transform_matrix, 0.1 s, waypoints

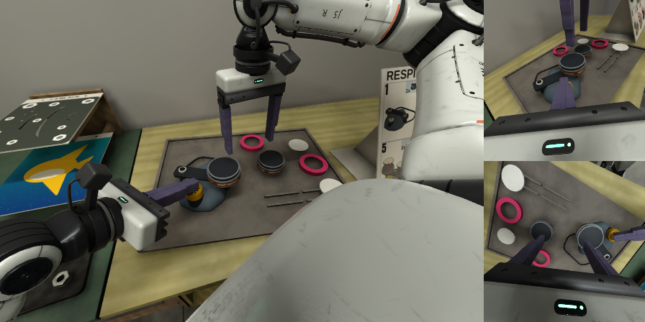R 374 -321 143, 0 0 -100, 30 95 0, 101. L 397 -159 91, 21 -86 -47, -97 -23 -1, 0. Base. Head -44 43. Camera 128 -57 413, 53 -51 -68, -69 -72 0
right matrix: -0.953 0.302 0.002 0.374 0.302 0.953 -0.002 -0.321 -0.003 -0.002 -1.000 0.143; gripper: 0.101
left matrix: 0.101 -0.972 0.211 0.397 -0.454 -0.234 -0.860 -0.159 0.885 -0.009 -0.465 0.091; gripper: 0.000
base: 0.000 0.000 0.000
head: -0.768 0.752

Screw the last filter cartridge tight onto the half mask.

right matrix: -0.989 0.150 0.002 0.368 0.150 0.989 -0.003 -0.336 -0.003 -0.003 -1.000 0.135
left matrix: 0.119 -0.973 0.196 0.398 -0.488 -0.230 -0.842 -0.159 0.864 0.005 -0.503 0.078
head: -0.763 0.752
